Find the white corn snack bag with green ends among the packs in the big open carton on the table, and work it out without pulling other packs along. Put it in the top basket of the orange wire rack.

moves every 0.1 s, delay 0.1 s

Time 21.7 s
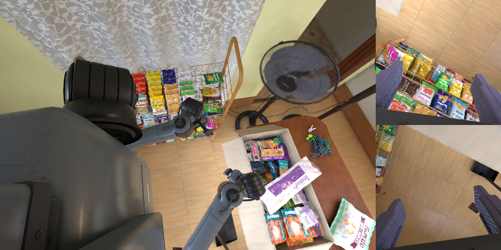C569 R553701257500599511571508430094e491649188 L509693314508599492413503451094e427645282

hold
B504500496
B515501485
B529502470
B543502456
B552502447
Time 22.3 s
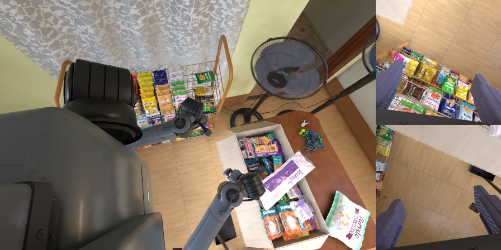C568 R554698259500599511569508428094e489646192 L511690317508599492412503453094e426642286

B558501441
B559501440
B556501443
B548502450
B538502460
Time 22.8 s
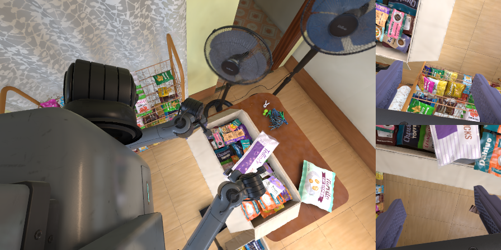C569 R557699260500599511570508429094e493648192 L513692317508599492413503451094e427644284

B525501474
B510500489
hold
hold
hold
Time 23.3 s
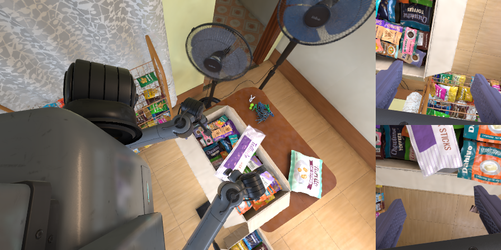C569 R553701257500599511571508430094e492649188 L509693313508599492413503450094e427645281

hold
hold
hold
R500504500e500504500 L500504500e500504500
R500512500e500512500 L500512500e500512500
R500520500e499519500 L500520500e501519499
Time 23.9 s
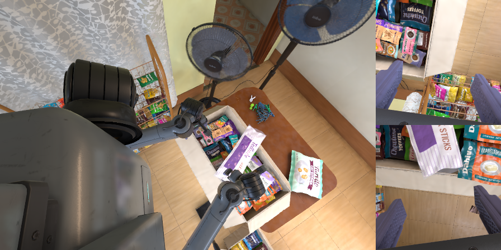C569 R550699260500599511571508430094e488646191 L506691316508599492413503451094e424642284

R500524500e499521501 L500524500e501521497
R500525500e499520502 L500525500e502521496
R500522500e499520501 L500522500e501520498
R500516500e501520499 L500516500e498520504
R500507500e503515498 L500508500e496514507
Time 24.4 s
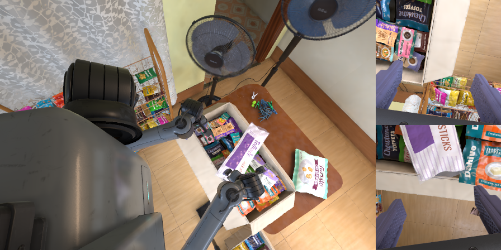C569 R552704257500599511571508430094e490649189 L508696314508599492413503451094e426645281

Re502506498
L500499500
hold
hold
hold
L500501501500501500500
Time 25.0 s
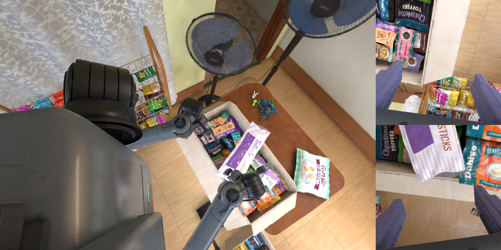C569 R558699259500599511571508430094e496648189 L513691315508599492413503450094e431644283

L501502502501504500500
L502503503502507500500
L503504505503511500500
L504506507504516500500
L506508508505521500500
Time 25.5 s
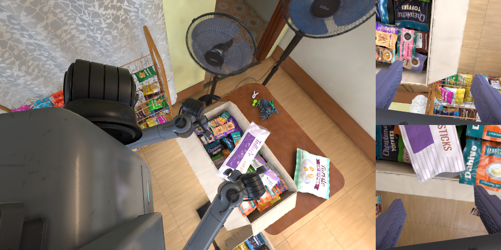C569 R558699259500599511571508430094e496648189 L514693317507600494409504460094e432644283

L507509509505524501500
L508510510506528501500
L510511511507532501500
L511513512507535501500
L513514512506538501500
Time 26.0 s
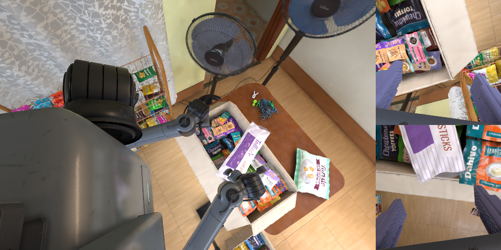C569 R558699259500599511571508430094e496648189 L518698322505600502401504509094e434645286

L514515510506541502500
L515516510507544502500
L516516510506546502500
L517517507505548503500
L517518505506550503500
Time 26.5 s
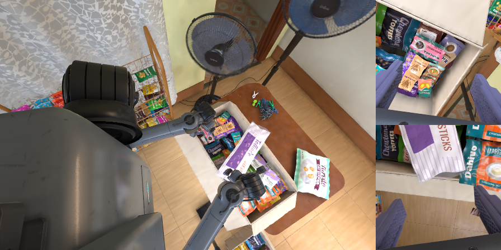C569 R557699259500599511571508430094e496648189 L526707328506599510438496578094e440647287

L517518504505551502500
L516518501504551502500e511503503
R500500500 L517518497504552502500e511503504
L516519495504553501500e511502505
L515518494503552500500e511502505
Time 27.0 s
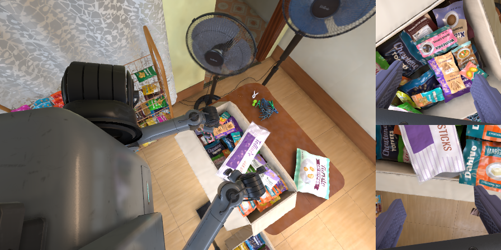C569 R558699259500599511571508430094e496648189 L534716329511599511521487597094e445649291

L512517491502550500500e511502505
L511516488501549499500e511502505
L510515486501548498500e511502505
L508513486501546497500e510502505
L506511484500544496500e510501504
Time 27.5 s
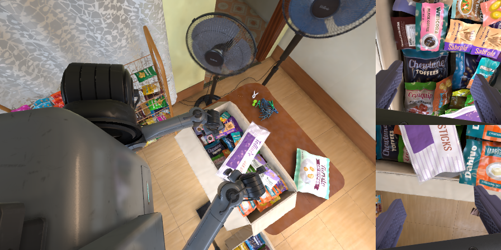C569 R551701259500599511571508430094e490649190 L536728324518598500594483528094e445651295

L505510483499542495500e510501504
L503508484499538494500e509501504
L502506484499535494500e508501504
L501505484498532494500e508500504
L500504486498528493500e507500503
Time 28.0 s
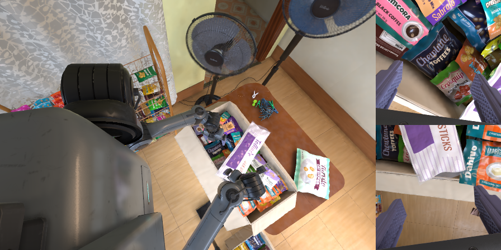C569 R557699259500599511571508430094e496648189 L544731316521597485588474461094e456650297

L499503488498525493500e506500502
L498502489498521495500e506500502
L499501490498517496500e505500502
L500501492499513496500e503500502
L499501495499509497500e502500501
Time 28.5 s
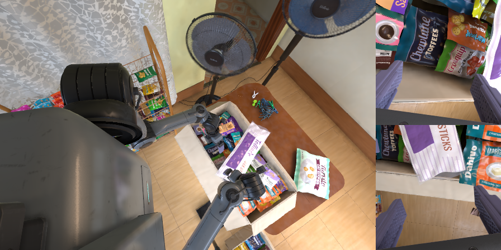C569 R558699259500599511571508430094e496648190 L544733308522593470554463424094e460650298

L499500497499505498500
hold
hold
hold
hold
L504509495498501500463
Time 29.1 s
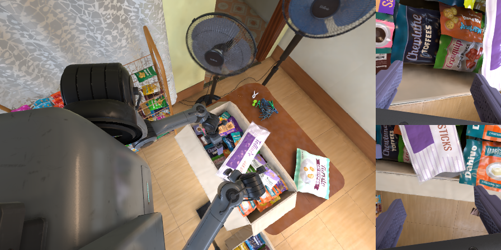C569 R557699259500599511571508430094e496648190 L544733306522592467546461420094e460650299

L507518490496502499500
L510522488496502498500
L509522489496502499500
L509522489496502499500
L509522489496501498500
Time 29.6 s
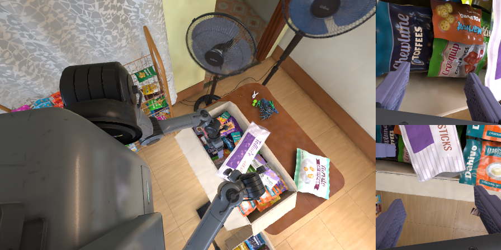C568 R555701259500599511571508430094e494649190 L545745301522589460542455422069e464651302

L508522488497501499500
L507521489498501499500
L507519490e519498499
L505518491e518498498
L505517490e519497499
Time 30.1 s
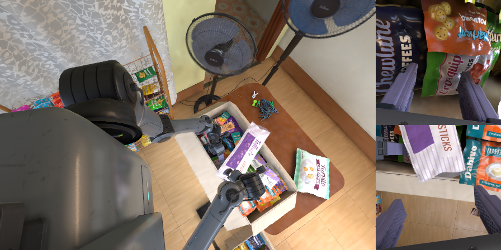C569 R557699259500599511571508430094e496648189 L552755295523587456540450423057e478649304

L504515492500500500500e518496501
L502509495e511498501
Le504500500
hold
hold
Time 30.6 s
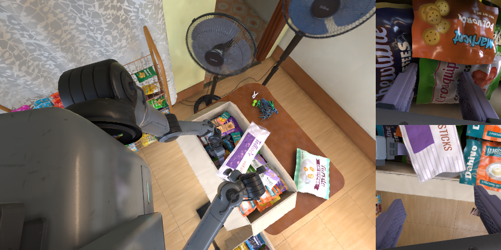C569 R557700259500599511571508430094e496648189 L554760292523587456540450423057e485647304

hold
hold
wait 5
L500500499500500500495
hold
hold
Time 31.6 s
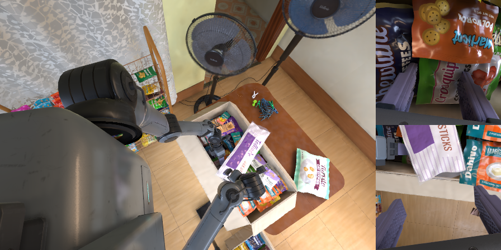C569 R557700259500599511571508430094e496648189 L554760292523587456540450423057e484648304

hold
hold
hold
hold
L500501500499500500495
hold
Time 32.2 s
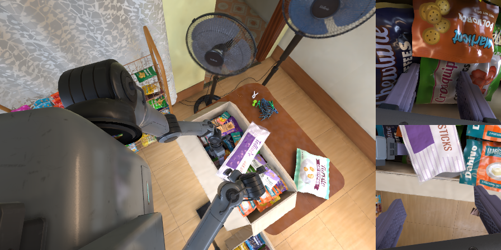C569 R557700259500599511571508430094e496648190 L554760292523587456540451423052e484648304

L501500499500500500495
hold
L500500498500500500495
hold
L500500499499500500495
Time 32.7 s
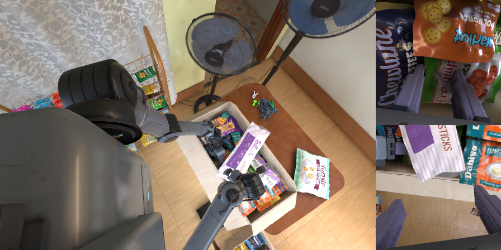C569 R557699259500599511571508430094e496648189 L553760292523587456540451423038e484648304

hold
L500500501500500500495
hold
L500500500500500500495
hold
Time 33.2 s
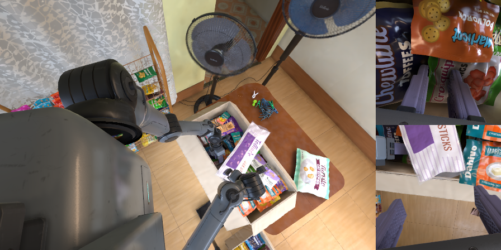C569 R551701259500599511571508430094e490649190 L547761292523587456540450423025e479649304

L500500500500500500495
hold
L500501500500500500495
hold
L500500501500500500495
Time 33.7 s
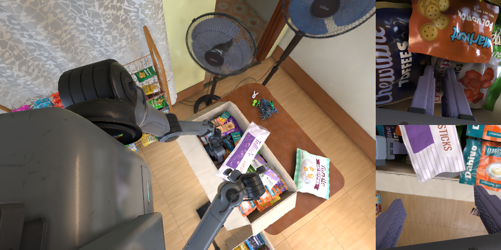C569 R551701259500599511571508430094e490649190 L547761292523587455540450423015e479649304

hold
L499500500500500500497
hold
L500500500500500500497
hold
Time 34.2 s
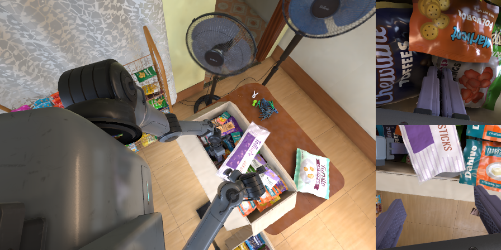C569 R557700259500599511571508430094e496648190 L553760292523586455540450423003e485647304

hold
hold
L500501499500500500497
hold
L500500500
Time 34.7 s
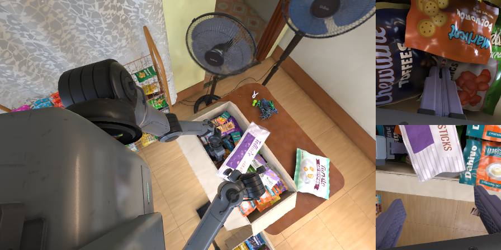C569 R558699259500599511571508430094e496648190 L554760292523586455540450423002e485647304

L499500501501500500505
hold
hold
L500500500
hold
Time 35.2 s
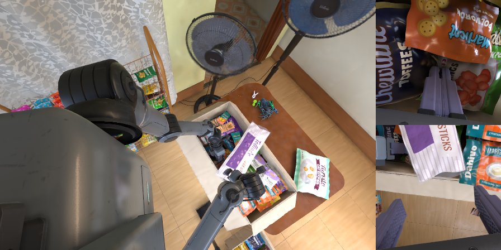C569 R551701259500599511571508430094e490649190 L547761293523587456540450423002e478649304

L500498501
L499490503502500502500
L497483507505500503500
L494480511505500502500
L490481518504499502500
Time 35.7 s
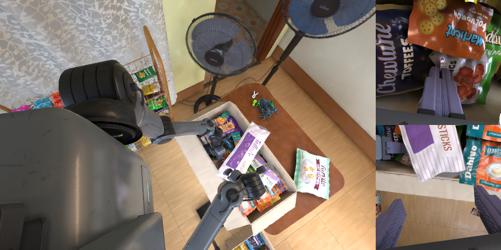C569 R551701259500599511571508430094e490649190 L546756295521589460542455421005e473650303

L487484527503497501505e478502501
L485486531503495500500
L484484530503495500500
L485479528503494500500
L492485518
